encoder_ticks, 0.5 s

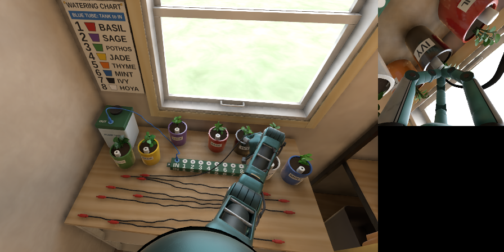R joints 28 38 60 4 -82 -45, 672 -219 146, 80 15 -58, 53 28 80, 0, tips 0 -7 148, 6 3 150, -6 3 150. Torso joints 705. Base. Head 6 48. Camera 106 10 838, 66 7 -75, 11 -99 0
2363,2485,2728,2092,1112,1532,0,0,-7,148,6,3,150,-6,3,150,705,0,0,2048,2121,2599

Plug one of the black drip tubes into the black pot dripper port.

2362,2491,2713,2090,1115,1533,37,0,-36,155,19,11,153,-19,11,153,705,0,0,2048,2121,2599
